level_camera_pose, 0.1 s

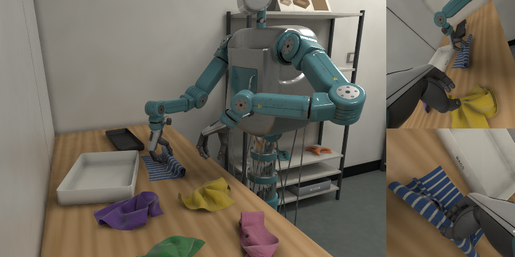R -124 493 1224, 57 79 23, -73 61 -31, 24, tips 15 26 124, 21 64 124, 5 66 124. L 62 380 951, 0 100 0, 90 0 -43, 29, tips 15 -25 124, 21 -69 126, 4 -69 125. Base. Camera 532, -1 29 96, 100 2 0
R469623556557579523427561469024t500500500i500500500m500500500 L515595488500600500590500457029t500500500i500500500m500500500 B500500500

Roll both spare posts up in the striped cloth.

R470625557557579523427562470009t501511497i500497499m500498500 Li500501500
